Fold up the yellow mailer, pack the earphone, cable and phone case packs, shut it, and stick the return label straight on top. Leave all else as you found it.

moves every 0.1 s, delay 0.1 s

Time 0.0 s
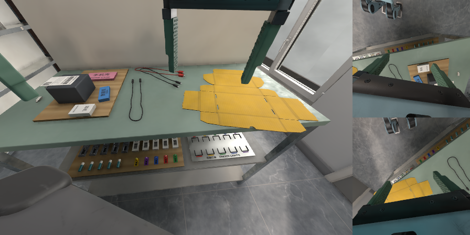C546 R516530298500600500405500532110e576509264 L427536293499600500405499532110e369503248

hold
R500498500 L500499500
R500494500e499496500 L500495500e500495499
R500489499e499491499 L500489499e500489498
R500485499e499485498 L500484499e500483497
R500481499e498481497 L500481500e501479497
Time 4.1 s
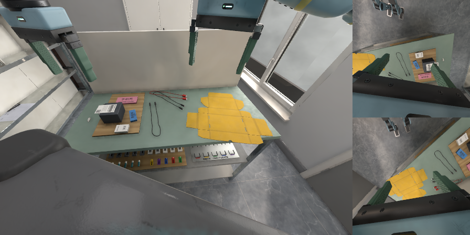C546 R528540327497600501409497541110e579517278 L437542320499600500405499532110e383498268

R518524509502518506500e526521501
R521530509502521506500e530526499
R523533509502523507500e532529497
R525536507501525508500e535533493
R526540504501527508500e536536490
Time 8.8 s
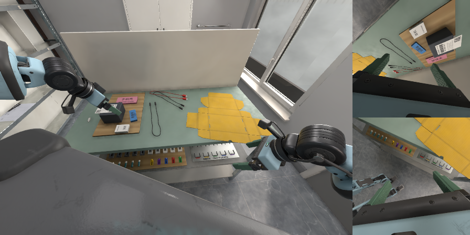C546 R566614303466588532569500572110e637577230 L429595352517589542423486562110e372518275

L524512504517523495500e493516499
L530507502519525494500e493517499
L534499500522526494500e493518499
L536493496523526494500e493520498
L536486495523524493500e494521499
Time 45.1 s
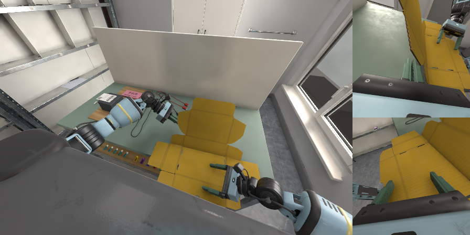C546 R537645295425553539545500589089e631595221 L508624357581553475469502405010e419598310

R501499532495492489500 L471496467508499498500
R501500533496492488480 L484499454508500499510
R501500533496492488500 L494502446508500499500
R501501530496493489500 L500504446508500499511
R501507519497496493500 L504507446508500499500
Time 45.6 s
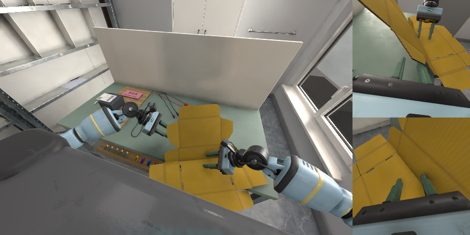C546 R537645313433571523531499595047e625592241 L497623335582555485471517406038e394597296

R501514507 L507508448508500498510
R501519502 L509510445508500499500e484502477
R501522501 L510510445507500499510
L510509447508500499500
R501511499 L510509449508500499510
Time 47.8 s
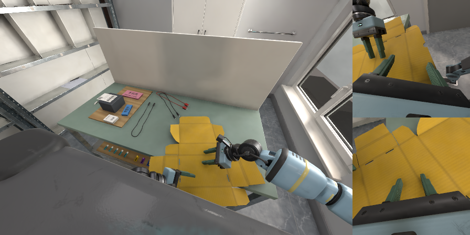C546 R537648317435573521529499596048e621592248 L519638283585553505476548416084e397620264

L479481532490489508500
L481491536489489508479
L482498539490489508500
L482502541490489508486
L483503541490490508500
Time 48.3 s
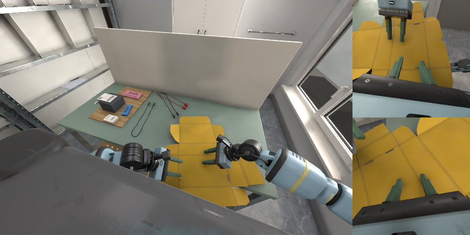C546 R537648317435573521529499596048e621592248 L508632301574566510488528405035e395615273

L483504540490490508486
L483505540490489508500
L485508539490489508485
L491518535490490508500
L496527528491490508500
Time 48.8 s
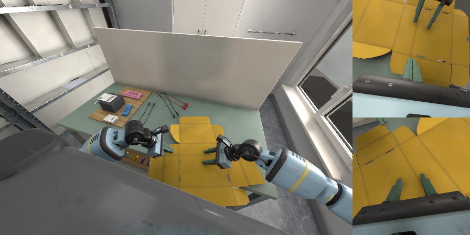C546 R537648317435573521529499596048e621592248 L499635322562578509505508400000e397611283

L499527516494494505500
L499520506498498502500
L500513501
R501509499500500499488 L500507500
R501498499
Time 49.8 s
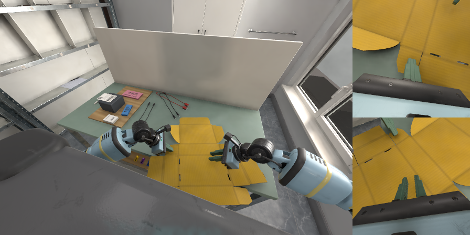C546 R546641314441576527541499591019e627587243 L498646328556582508512501401000e402613284

R537497492498515497500
R538502492498515497491
R538505492498515497500
R535508493498514497500
R521517496498509498500
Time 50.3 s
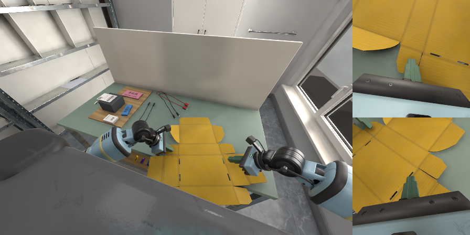C546 R569642310457580540567499574000e637581227 L498646328556582508512501401000e401613284

R507523499
R500521500
R499513500 L501502501
R500507499 L504502508
R502506497 L507502516
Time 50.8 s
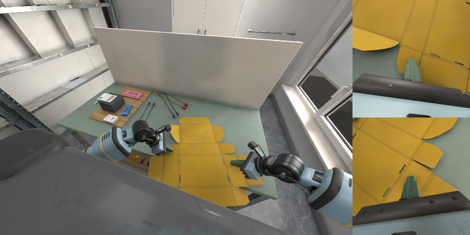C546 R571648310458581542569499572000e636584226 L498646329556582508512501401000e402613285

R502506496 L509502520
R502506495 L510502519
R502506494 L511502519
R502506494 L511502519
R502506494 L511502519
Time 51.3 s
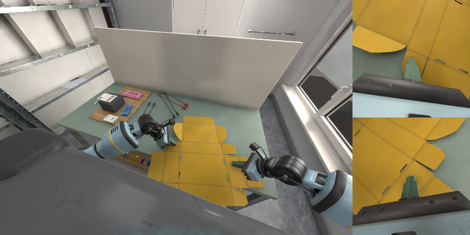C546 R572648308458580542569499572000e637583224 L503646339556582507512501401000e410613292

R501506494 L511502519
R501506494 L511502518
R500506494 L511502518
R500506494 L512502518
R500506495 L512502517
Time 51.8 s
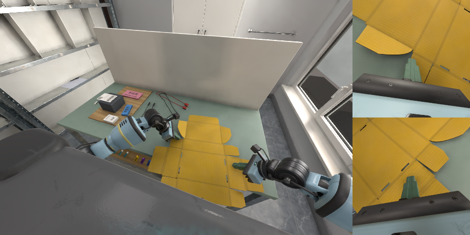C546 R572648307458580542569499572000e637583223 L508646348556583507512501401000e416613296

R500506496 L508502510
hold
L501502501
L501502501
L500499501
L498485498
L495470493
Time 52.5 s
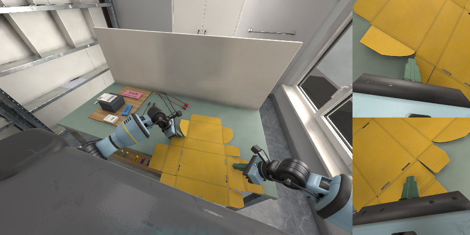C546 R572648306458580542570499572000e637583222 L510645351556583508512501401000e420612299

L491475478
L487490464e477505483
L486498457
L486500458
L488511462
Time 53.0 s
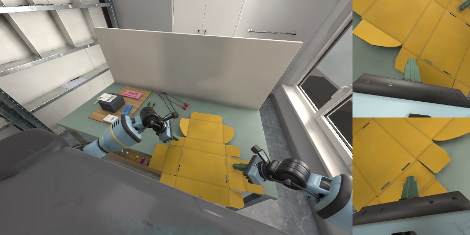C546 R572648306458580542569499572000e637583222 L505636337556582508512501401000e411612293

L490522468
L494522481
L498518493
L500511500
R500506497 L501505501
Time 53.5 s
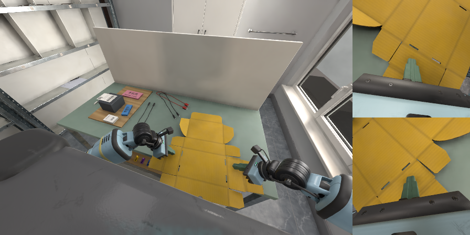C546 R572648306458580542570499572000e637583222 L501645323556582508512501401000e402614284

R500506496e501498501 L502502505
R500506494 L504502510
R499506493 L506502512
R499506494 L506502512
R499506494 L506502511
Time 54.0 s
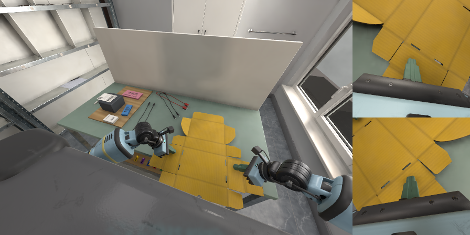C546 R572648305458580542570498572000e638582222 L502646326556582507512501401000e404614285

R499506494 L505502510
L503502507
hold
hold
R499495497498499500514
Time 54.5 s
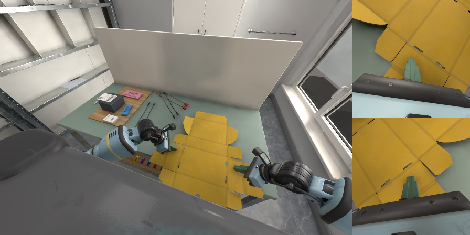C546 R572648304458580542570498572000e638582221 L503646330556582507512501401000e407614287

R496486497499500500525 L501500502
R485484501505502504500 L500491504
R472492501509503508520 L498481508500500499500
R465496500510504510500 L495482521500504494500
R464497501511504510511 L493490534499508490500
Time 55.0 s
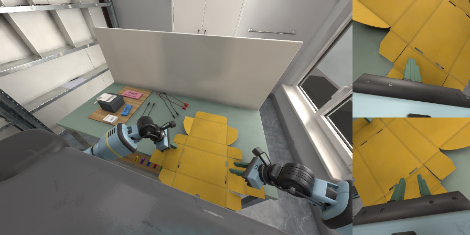C546 R565643303455575548571498570035e638583219 L503641331557582508512501401000e406613289

R465498502511504510500 L492494541499509488500e504494510
R465500503511504510510 L493494542499509487500
R466506505511504510500e474543487 L498497542499509487500
R471512507510504509500e467547483 L502502541499508488500
R483514505507503506500e473535484 L507506538499508488500
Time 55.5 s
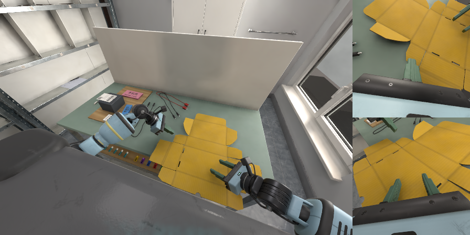C546 R546643304446554565577499564056e629600215 L500637353573568496496499400000e410610296

R495514502e485518490 L510507535500508489500
R500512501e492508494 L513509528500507491500
R500510500e494506496 L516512520500506491500
R501513499e495505497 L517514514499506492500
R501514498 L512512508499504495500
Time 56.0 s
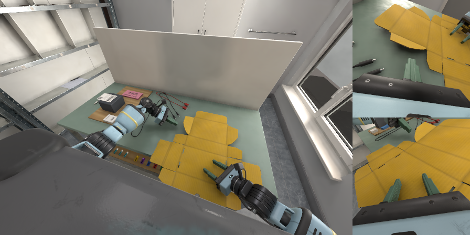C546 R541647306445545570578499562056e620611210 L506640371584552484481500402000e430606308

L506504505
hold
hold
R503514498 L514501498500500500500
L529501495500501500500
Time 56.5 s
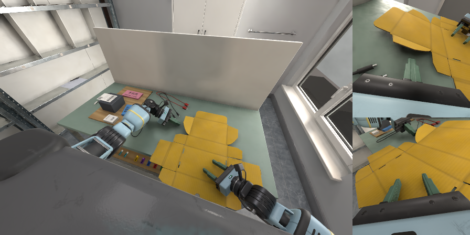C546 R541647306444544570578500562056e620612209 L509643373586548481478501403000e438603311

L531500493500502499500
L524499494500502498500
L518495494499502497500
L515489494499502496500
L511483493498503495500
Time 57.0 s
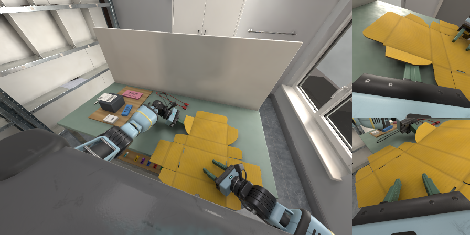C546 R541647306444543571578500562056e620612209 L522643369586545478475501403000e446603311

L508477490498504494500
L505474487498504494500
L502474484498505496500
L498475481499505498500
L496477477500504499500
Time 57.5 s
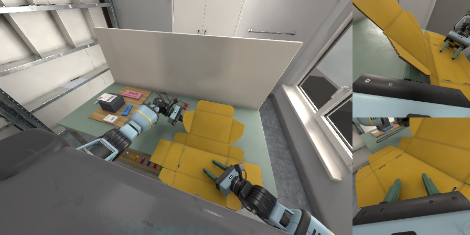C546 R541647306444543571578500562056e620612209 L526631362588536470468500405000e443605310

L493481474e479514486
L492484472e478515484
L491489470500501500500e477514484
L491493469500501501500
L491498471500500502500
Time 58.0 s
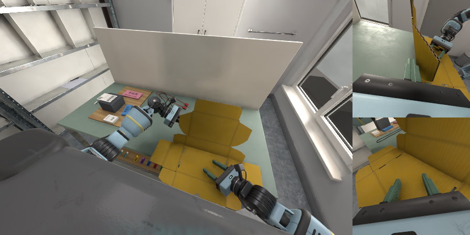C546 R541647306444543571578500562056e620612209 L522620347587536467464501407000e431612302

L491502472501500502500
L492506475
L493507479
L495508484
L497508488
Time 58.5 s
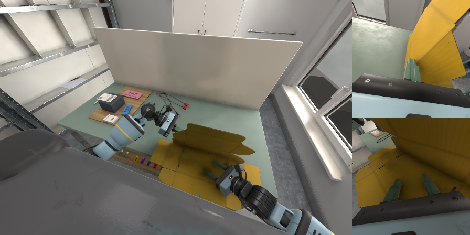C546 R541647306444543571578499562056e620612209 L517621332587538468465501406000e419617292

L499506493
hold
hold
hold
L500505497500501501500
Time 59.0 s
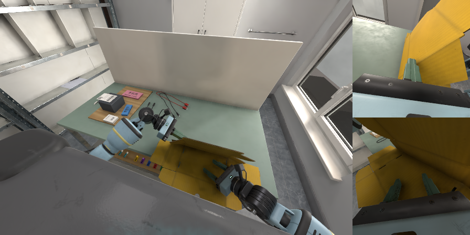C546 R541647306444543571578499562056e620612209 L516622329587538467464501407000e418617291

L500506496
L503501507
L507495521
L509494531500499501500
L510496536500499502500
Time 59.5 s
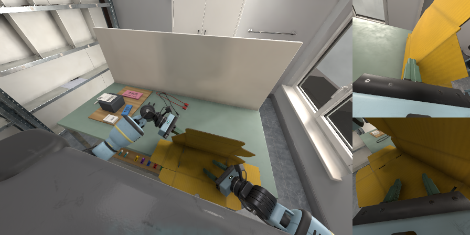C546 R541647306444543571578500562056e620612209 L517621333586538467464501407000e420616293

L509500538501498504500
L509505537502498505500
L507511532502499505500
L505514527502499506500
L502516523503499507500
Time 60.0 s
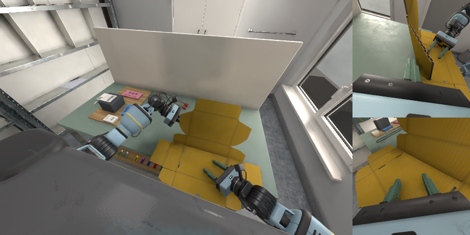C546 R541647306444544571578500562056e620612209 L522624353583547470467500406000e432608306

L496515519503500506500
L480506515e497494504
L465496513e483496500
L458493513e478494501
L461494510500500501510e478495500
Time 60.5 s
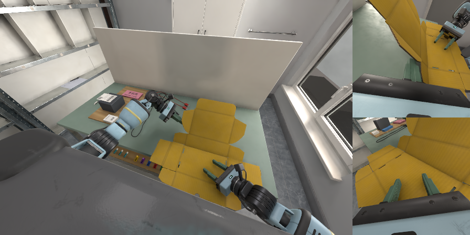C546 R541647306444544571578500562056e620612209 L511626361581552472467501406000e431605309

L470492492503499500500
L479491470506499499518
R502506498 L485493456507499499500
R502497498e499501499 L490497450508500499510
R500494503496495495500e505493512 L496502448508500498500
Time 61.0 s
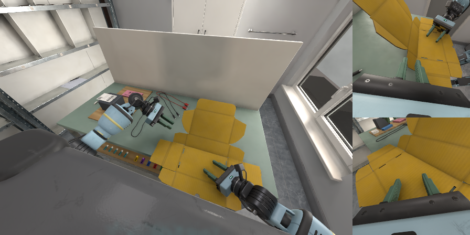C546 R541647305445546570578500562056e620611209 L498622347581554478468510406028e412607299

R497494507495488493497 L501504448508500498511
R497498509494485492500 L505506447508500498500e477509463
R497501509494485492500 L507508448508499498510e481509463
R497501509495485493500 L507508448508499499500e483507465
R497500509495485493497 L507508447508500499511e485505465
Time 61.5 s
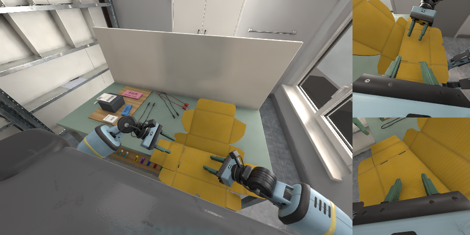C546 R540645310437560550560496580053e626600227 L500625315583555490470528409052e395613275

R497500509494485493500 L507508448507500499500e488505465
R497499509494485493500 L508508449507500499510
R496500508494485493500 L516513453508500498500
R496499508495485493500 L525517458508499498510
R498505505497490495500 L534521466508499499500
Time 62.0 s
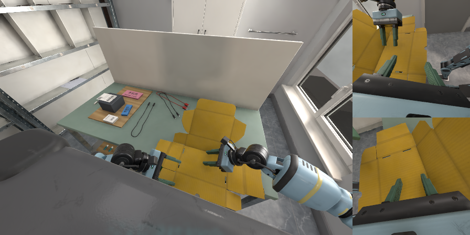C546 R538645315435572525534498594050e623592244 L508631289585553499473542414084e394619255

R500512502 L538523475508500499500
R500515500e497503502 L527517485505500500500
R500513500500500500500 L510507494502500500500
R500510500500500499497
R500510500
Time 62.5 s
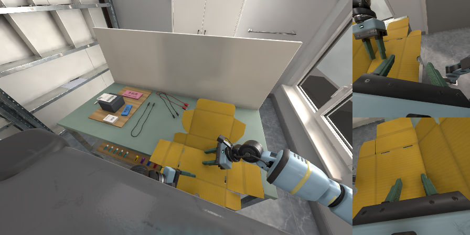C546 R538648317435573522531499595050e622592247 L519638282585552504474550417084e404626248

hold
hold
hold
hold
L506516505504500499504
L511529510507500498500
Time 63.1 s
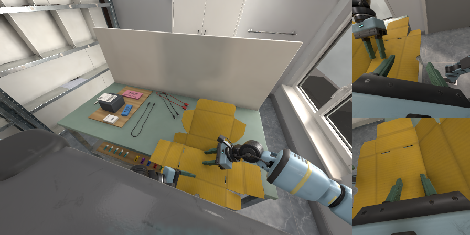C546 R538648316435573522531499595048e622592247 L520640283586551505474551418088e404626247

L512524517
L510509522
L506491517
L503478510
L504472511499500500500
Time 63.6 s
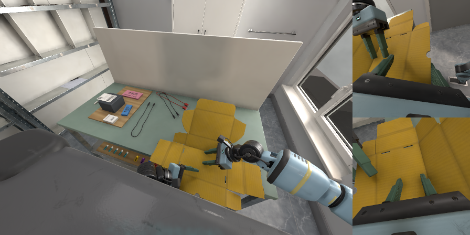C546 R538648316435573522531499595048e622592246 L524644290586550506474554420088e408628252

L506471516496500501490
L507476520493499504500
L508483521490497506484
L508491519489497508500
L507497517489497510488e527502523
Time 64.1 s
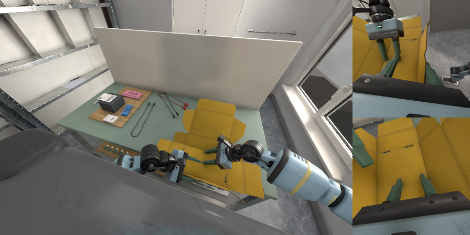C546 R538648317435573522531499595047e622592247 L527632299581559500471540413067e418629266

L506502518489497510500
L506505518489497510487
L505510517489497511500
L504513516490497510492
L503516513491498510500
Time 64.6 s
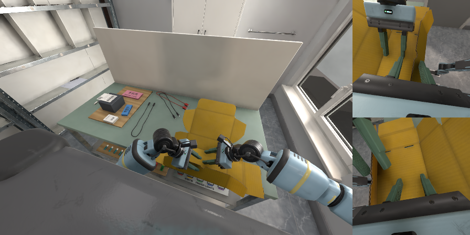C546 R538648317435573522531499595047e622592247 L529636306569571490469517406036e429628276

L502517511491499510500
L501516508493499508500
L499513506497499506503
L496504501502499504500
L490495493505499503500
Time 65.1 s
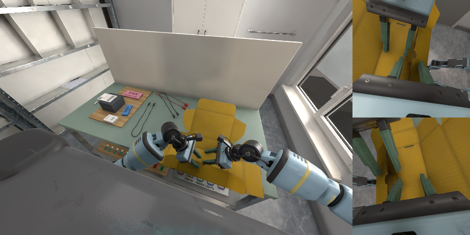C546 R538648317435573523532499595047e621592247 L530639309560577481469501405039e435626283

L478489484504499503500e484503491
L467488479502500503503
L459494485500500502500
L454499493499500502500
L453504500499500502500e458492487
